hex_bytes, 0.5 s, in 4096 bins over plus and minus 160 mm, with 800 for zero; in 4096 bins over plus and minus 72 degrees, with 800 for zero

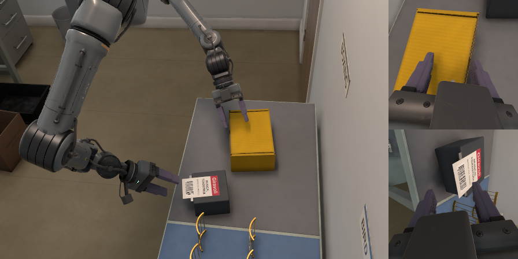R -172 1043 780, 79 61 5, 61 -79 3, 62. L 51 1021 1020, 24 71 -66, -96 29 -4, 64. Base. Camera 1142, -6 72 70, 100 9 0

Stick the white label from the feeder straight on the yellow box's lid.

8008008008008008005667E73D767B7F08555E3FE2800800800
